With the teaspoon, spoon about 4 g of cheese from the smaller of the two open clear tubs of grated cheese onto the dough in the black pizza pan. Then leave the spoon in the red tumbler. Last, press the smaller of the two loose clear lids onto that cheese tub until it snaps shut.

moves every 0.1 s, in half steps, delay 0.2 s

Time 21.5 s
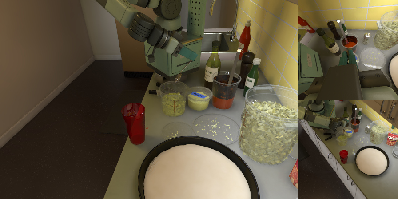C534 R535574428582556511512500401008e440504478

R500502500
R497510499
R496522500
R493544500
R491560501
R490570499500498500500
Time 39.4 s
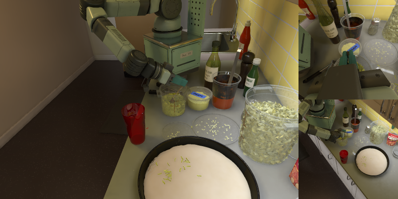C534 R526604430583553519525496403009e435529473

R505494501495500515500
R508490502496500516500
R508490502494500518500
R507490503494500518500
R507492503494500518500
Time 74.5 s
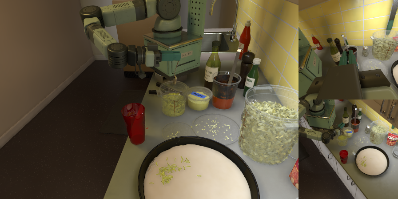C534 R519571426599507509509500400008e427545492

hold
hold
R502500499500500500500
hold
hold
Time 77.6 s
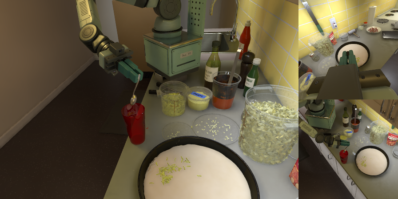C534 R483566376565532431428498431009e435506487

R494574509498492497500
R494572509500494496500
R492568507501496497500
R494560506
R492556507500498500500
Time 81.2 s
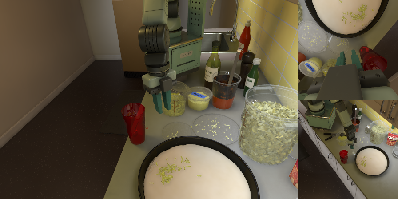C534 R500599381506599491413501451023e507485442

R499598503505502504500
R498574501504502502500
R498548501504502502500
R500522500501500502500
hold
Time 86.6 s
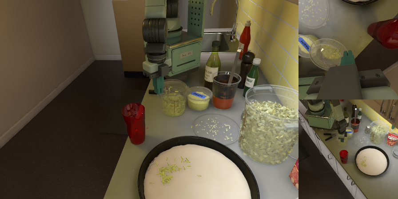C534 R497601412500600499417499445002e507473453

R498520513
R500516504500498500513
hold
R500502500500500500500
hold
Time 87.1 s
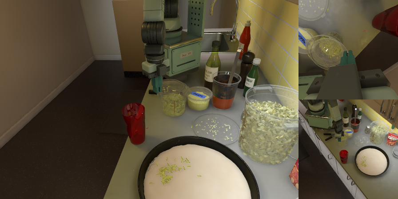C534 R497605419500600500417500445012e504473454

hold
hold
hold
R499496498
R499490498
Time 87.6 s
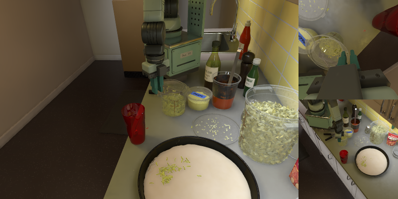C534 R497605419500600500417500445015e504473454

R500482500e509488511
R501476502501502497511e502486515
R499478505503506486500e471490518
R496486509505510474500
R495498515508516460500
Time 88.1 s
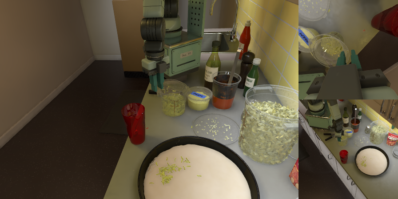C534 R497602419501600500416501445020e505471456

R494504518509520450500
R493506519509522445500
R493506519508522444500
R493506519510522443500
R492504517510524443500
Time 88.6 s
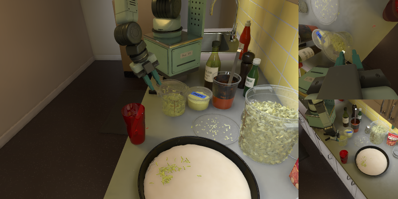C534 R495601423540592504416538460026e481475460

R492502517510522443500
R489502516510522443500
R487502517510522443500e417586522
R488500514510524443500e426588524
R485500514510524443500
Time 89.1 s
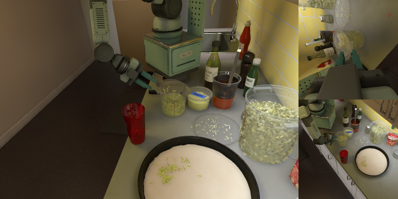C534 R493601427576565500437575478026e455492466

R485498514511522444500
R485500514510520447500
R488502512509518450500
R495506508507516461500
R505508501504512472500
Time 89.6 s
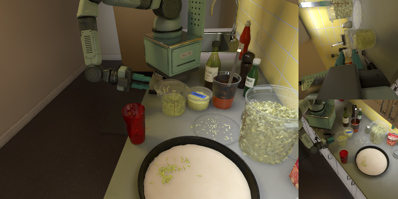C534 R489601431597517485482598496026e438515473

R515510498502506485500
R520514497
R517512497
R512508497
R506504499500500500500
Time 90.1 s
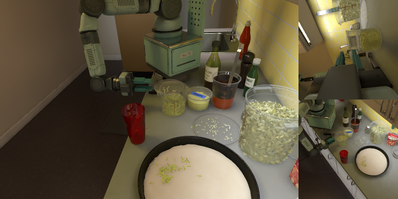C534 R491603431598500478500600500026e433529476

hold
hold
hold
R506500499
R512500497
R517498497
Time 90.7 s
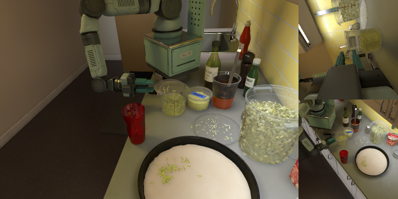C534 R493605430598500478500600500026e434530476

R515500498500500500474
R509500499
hold
hold
hold
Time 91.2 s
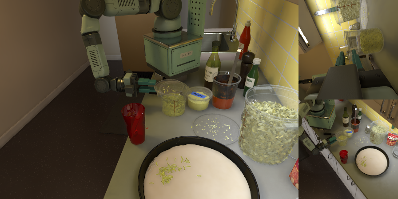C534 R496604430598500478500600500018e434530475

hold
R500498500
R502492499
R506480499
R509462499503500501500
R513448499509500499500
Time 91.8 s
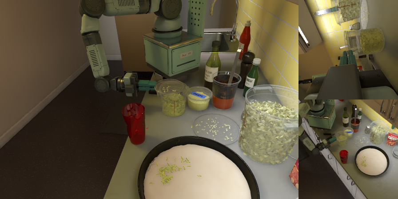C534 R496604430598500478500600500007e434529475

R513446499528500492500e519442489
R513450499553500487500
R511460498576500482500
R510466497591500477500
R507476496596500477500
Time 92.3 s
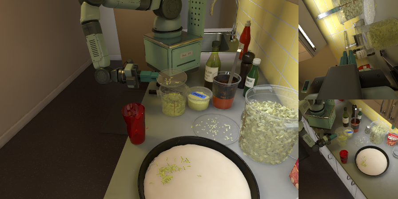C534 R499592430598500478504598520007e438517473

R504484495594500478500
R499492491590500478500
R498496489584500480500
R498500489583500482500
R498500489583500482500
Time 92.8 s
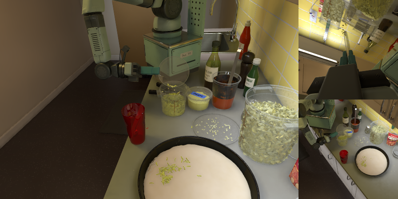C534 R500587428598500478519551584007e446509465

R497500488582500481500
R497500488584500480500
R498500489582500481500
R499502491585500481500
R500508496588500479500e526504470
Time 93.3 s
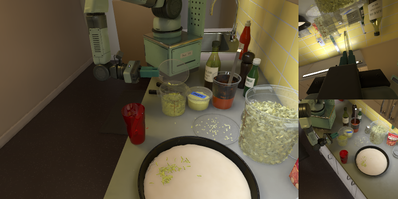C534 R500587425598500479521478595007e452508458

R499514503591502480500e525512471
R504522514597500479500e520518471
R505530520597500479500e517526473
R506534522586500480500
R505534520570500483500
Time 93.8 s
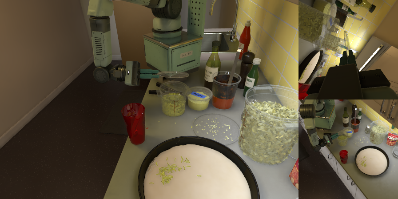C534 R499589425598500478511414550007e458510451

R503530512543500490500
R501528506520500495500
R500522500
R500514500
hold
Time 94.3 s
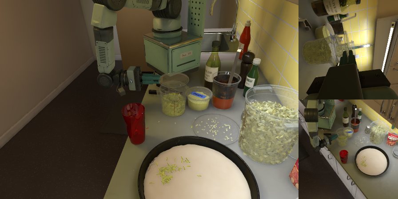C534 R501597429598500478500400500007e459517446

hold
hold
R499504498502500503500
R501508497503500510500
R501512497504500514500
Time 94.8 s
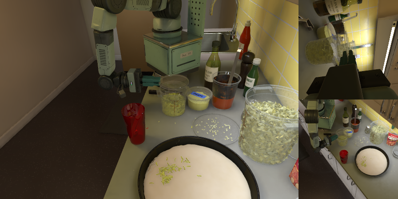C534 R500599429598500478500400500007e459519446

R500514496504500518500
R500512496502500515500
R501506497502500511510
R500502500500500504505
R500496500501500502500
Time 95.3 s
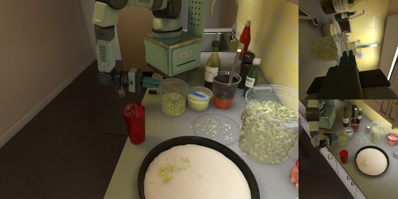C534 R501602429597512478512401497007e462515445

hold
hold
R497502499
R496500500
R494500501
R492500502
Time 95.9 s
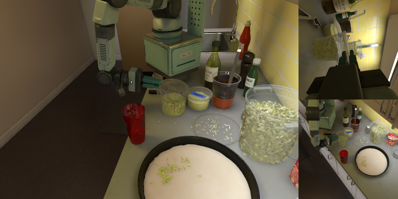C534 R501602428597514478514401497011e462514445

R494504501
R494508501
R496510500
R494510501
R492508502
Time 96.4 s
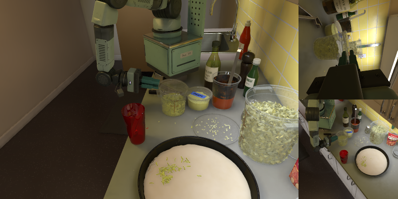C534 R499603429597514478514401497012e461515446

R488506503
R486502504
R484498505
R488498503
hold
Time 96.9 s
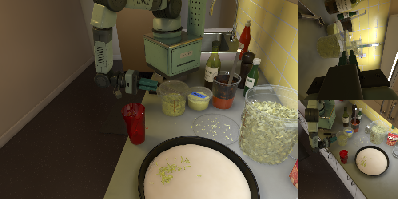C534 R497604429597514478513401497012e460517446

hold
hold
R500494500500500500489
R500486500
R500474500
R504466500500500504500
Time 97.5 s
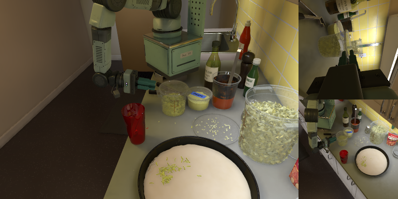C534 R495604430597514478514401497012e459517447

R520470495503500512500
R540482492505500520500e551440488
R562496486507500531500
R574508483509500539500
R573512486509500539500
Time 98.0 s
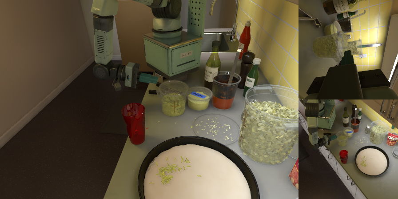C534 R499597429595522479521402495000e465506447

R559516490507500531500
R535518493505500520500
R518520496502498511500
R504518500
R502516499500500500500
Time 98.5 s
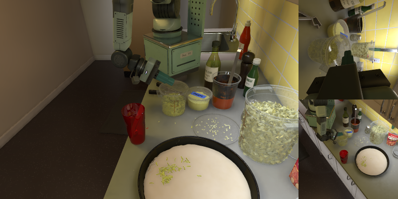C534 R514600426585549481547413489000e483493444

R500514500
R498514501
R498516501
R498518501
hold
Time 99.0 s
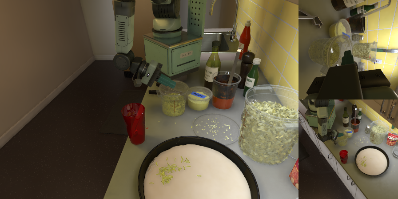C534 R515603426585549481548413489000e483495442

hold
hold
R498498501
R498480501
R500466500
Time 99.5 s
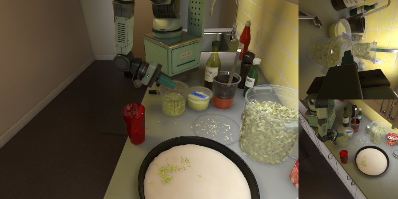C534 R515604426586548481547412490000e482496442

R498456501
R489444502e521452527
R479432504500500500540
R463428508500500500540
R449428512500500500540
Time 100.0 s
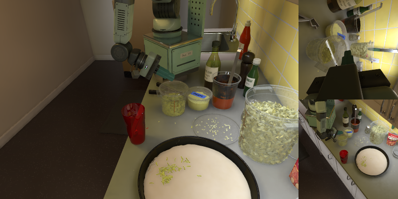C534 R514593426585550481549413489000e485487447

R437426515500500500540
R437432515500498500528
R440440513
R451450511
R467466508
